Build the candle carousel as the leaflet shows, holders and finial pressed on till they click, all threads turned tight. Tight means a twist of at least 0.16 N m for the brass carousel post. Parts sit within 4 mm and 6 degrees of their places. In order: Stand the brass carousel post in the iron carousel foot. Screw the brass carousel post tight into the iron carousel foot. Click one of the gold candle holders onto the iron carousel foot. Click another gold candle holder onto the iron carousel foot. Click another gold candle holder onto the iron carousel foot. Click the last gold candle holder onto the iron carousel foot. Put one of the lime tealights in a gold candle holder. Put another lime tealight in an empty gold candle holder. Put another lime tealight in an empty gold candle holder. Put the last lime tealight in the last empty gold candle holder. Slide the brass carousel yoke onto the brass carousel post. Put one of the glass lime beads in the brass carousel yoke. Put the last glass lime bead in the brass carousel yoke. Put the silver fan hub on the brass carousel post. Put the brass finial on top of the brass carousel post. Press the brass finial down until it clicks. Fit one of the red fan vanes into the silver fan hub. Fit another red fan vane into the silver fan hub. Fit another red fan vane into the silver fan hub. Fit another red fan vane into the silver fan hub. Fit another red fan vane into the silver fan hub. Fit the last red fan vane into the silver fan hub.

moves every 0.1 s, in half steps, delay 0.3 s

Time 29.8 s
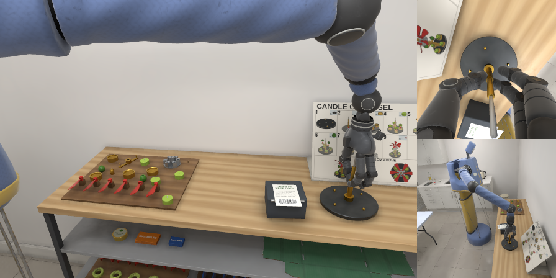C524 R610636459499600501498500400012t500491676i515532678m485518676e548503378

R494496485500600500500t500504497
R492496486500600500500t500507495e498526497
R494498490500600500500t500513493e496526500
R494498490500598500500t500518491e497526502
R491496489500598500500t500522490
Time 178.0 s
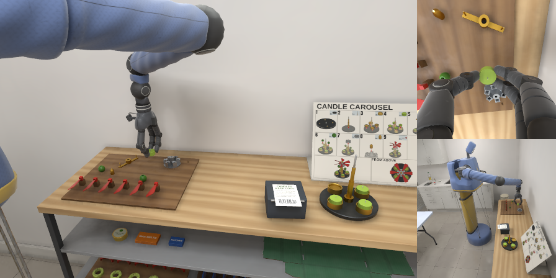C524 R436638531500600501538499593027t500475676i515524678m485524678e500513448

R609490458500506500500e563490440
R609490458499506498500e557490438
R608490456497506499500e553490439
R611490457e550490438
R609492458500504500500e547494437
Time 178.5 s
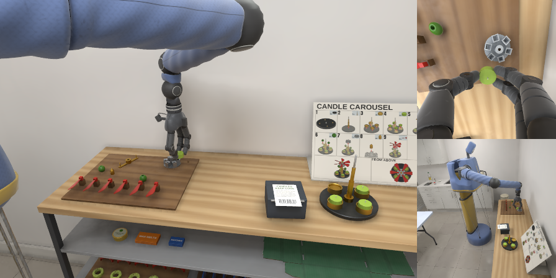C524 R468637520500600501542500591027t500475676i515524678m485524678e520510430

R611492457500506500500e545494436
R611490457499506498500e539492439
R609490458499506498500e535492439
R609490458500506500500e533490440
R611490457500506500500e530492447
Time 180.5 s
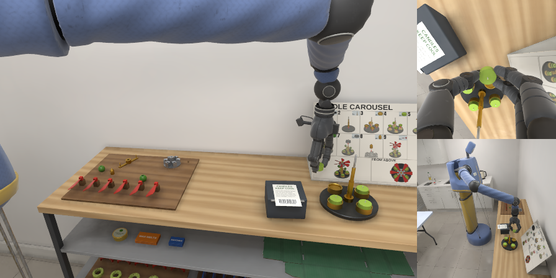C524 R593631473499600500559501581027t500475676i515524678m485524678e547503383

R499534498e488526527
R496518500
hold
hold
hold
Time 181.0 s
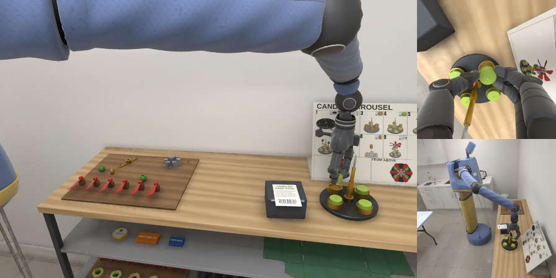C524 R602640470500600500560500580027t500475676i515524678m485524678e545508387

hold
hold
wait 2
R495506498
R495518498
R496522497
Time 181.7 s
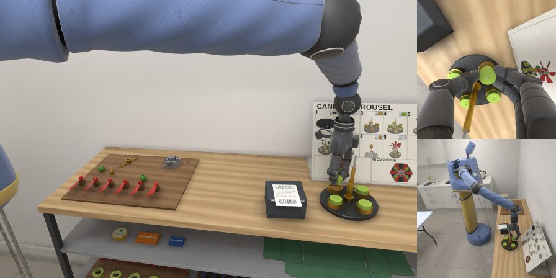C524 R602641471500600500560500580027t500475676i515524678m485524678e545508386

R496518497
R496510497
hold
hold
Rt500505499i500496499m500496499
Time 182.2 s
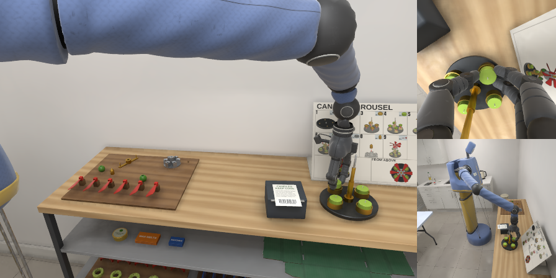C524 R602646471500600500560500580027t500475676i515524678m485524678e544511388

Rt500499500i500499500m500499500
Rt500499500i500502500m500501500
Rt500498500i500503500m500503500
Rt500497499i500505500m500505500
Rt500497499i500504500m500505500
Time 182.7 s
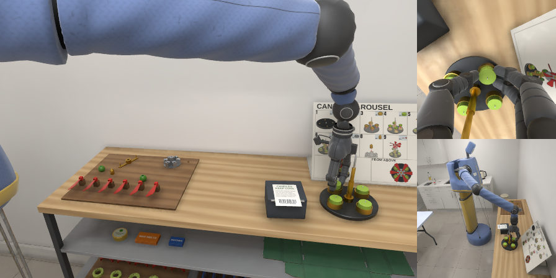C524 R602646471500600500560500580029t500473677i515524678m485524678e544511388

Rm500506501
Rm500503500
R496486497t500499500i500501500
R496472497
R490450499500498500500
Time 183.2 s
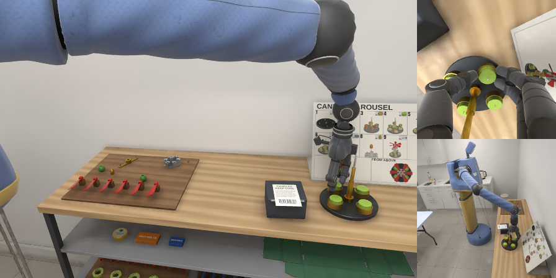C524 R602646470500600500560500580038t500469676i515529678m485530678e544512388

R479426503500496500500
R452426517500490500500e504458495
R415456529498482501500
R389482539498476501500
R381494541498474501500
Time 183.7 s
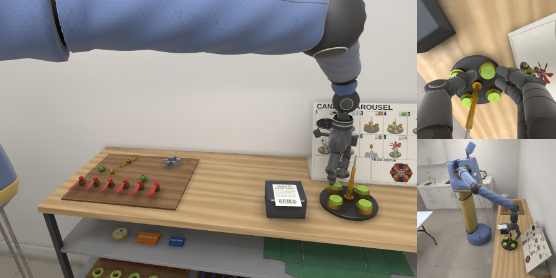C524 R599634471501600501558499581039t500469676i515530678m485531678e547502382

R384498539499474503500e492496527
R383498540499472503500
R383496540501474502500
R381496541501474502500
R383496540500474500500e484502545
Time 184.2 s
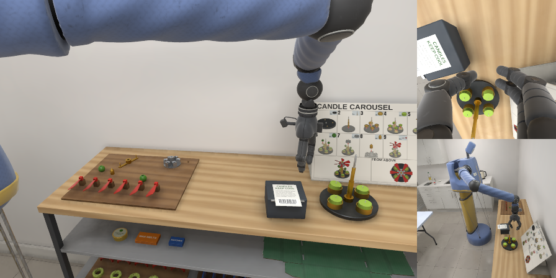C524 R569631482501600500538500593039t500469676i515530678m485531678e547499385

R379496542498472501500e478498556
R384496542498474501500e476502552
R382496543501474502500e476502557
R383496540501474502500e474500556
R383494540500474500500
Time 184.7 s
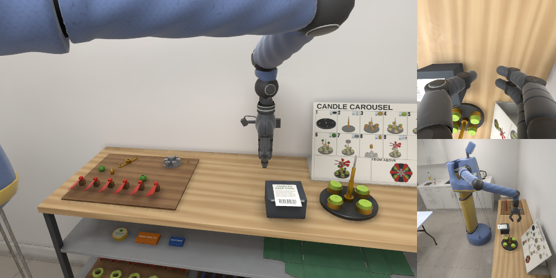C524 R537631493501600500513500599039t500469676i515530678m485531678e542498396

R383498540498474501500
R383498540498474501500e461508570
R383496540500472500500e458502569
R384494539500474500500e456506565
R383494540501474502500e452506570
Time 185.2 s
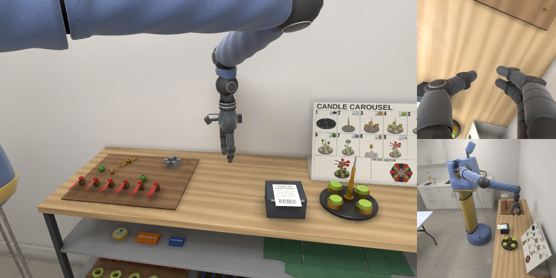C524 R506631504500600500488500599039t500469676i515530678m485531678e533498413

R382500538500474500500e446506571
R381494541500474500500e441504571
R384494542500474500500e439506568
R381498541501472502500e434506571
R383496540500472500500e429504569
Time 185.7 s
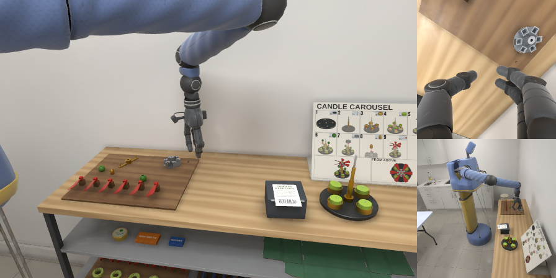C524 R474630515501600500464500593039t500469676i515530678m485531678e520498431

R383494540500474500500e425502567
R382500538500474500500e420512567
R384494542500474500500e418508562
R384496542500474500500e415504561
R380498539503474501500e408506558
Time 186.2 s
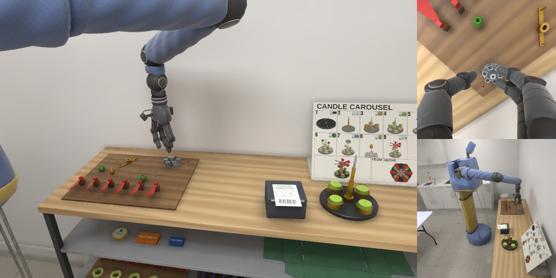C524 R442630527500600499441501581039t500469676i515530678m485531678e499498450

R383496540502474499500e407506551
R400510535502478499500e412514547
R428544522500484500500e431538532
R459550513501490502500e454540521
R486544503
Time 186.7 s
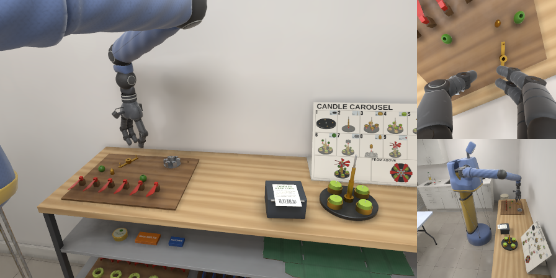C524 R411630538500600500423500564039t500469676i515530678m485531678e475500466

R497528499
R499508498
hold
hold
hold
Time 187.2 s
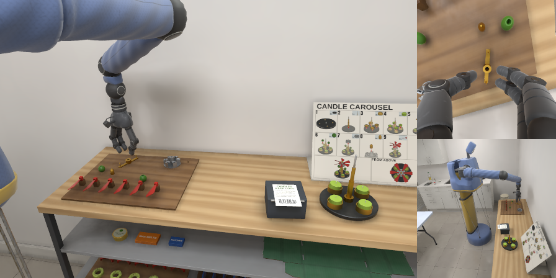C524 R403641541500600500419500559039t500469676i515530678m485531678e469506468

hold
R499498498
R501500497
hold
hold
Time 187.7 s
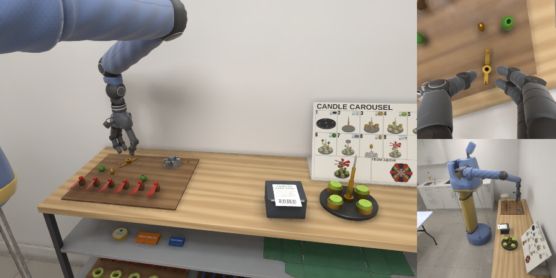C524 R403641540500600500419500559039t500469676i515530678m485531678e469506468

hold
R497510499i500499500
R497524499t500504499i500496499m500497499
R496536497t500501500i500499500m500499500
R497538499t500504499i500496499m500496499
R497534499t500498501i500501501m500500501
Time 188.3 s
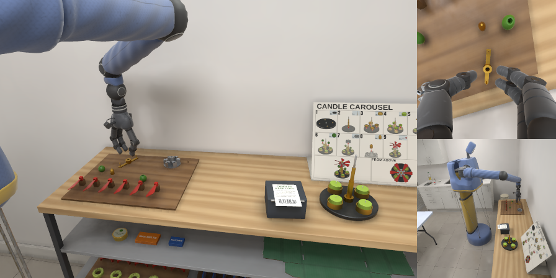C524 R404643540500600500419500559039t500469676i515530678m485531678e469508468

R499526498t500498501
R499514498
Ri500501500
hold
Ri500502500
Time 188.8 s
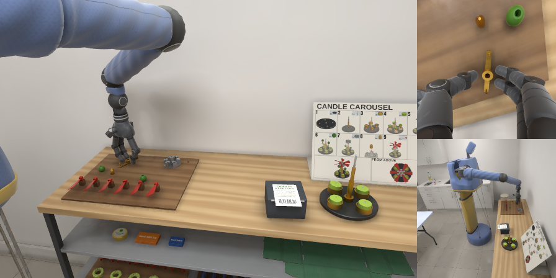C524 R404652540500600500419500559037t500469676i515528678m485529678e467514468

Rt500504500i500496500m500496500
Rm500495500
Rt500505500i500495500
Rt500505500i500495500m500495500
Rt500505500i500495500m500495500
Rt500505500i500495500m500495500
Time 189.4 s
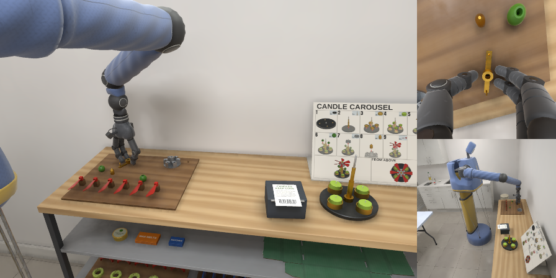C524 R404652540500600500419500559031t500472676i515526678m485526678e467514468

Rt500505500i500495500m500495500
Rt500505500i500495500m500495500
Rt500505500i500495500m500495500
Rt500505500i500495500m500495500
Rt500505500i500499500m500495500
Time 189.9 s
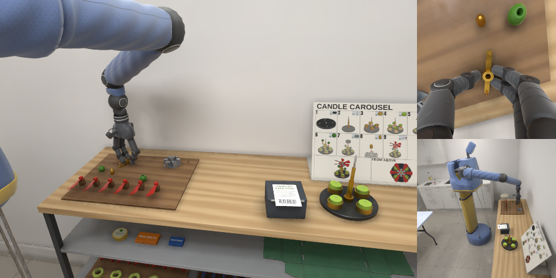C524 R404652540500600500419500559019t500478677i515519678m485519678e467514468

Rt500503499i500498499m500498499
Rt500509496i500493497m500494497
Rt500514493i500489495m500490495
R497498499t500516493i500488495m500489495
R497484499i500489496
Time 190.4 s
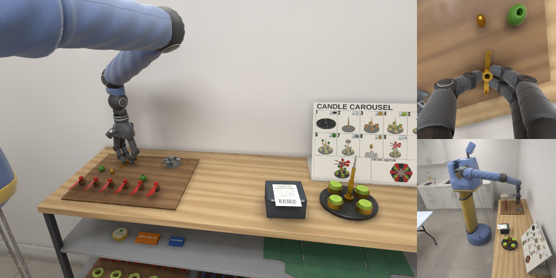C524 R404652540500600500419500559012t500481677i515515678m485515678e466514468

R501466497e504478503
R511442491t500514495m500489496e520458496
R528426484
R560438471500498500500
R591458461500496500500
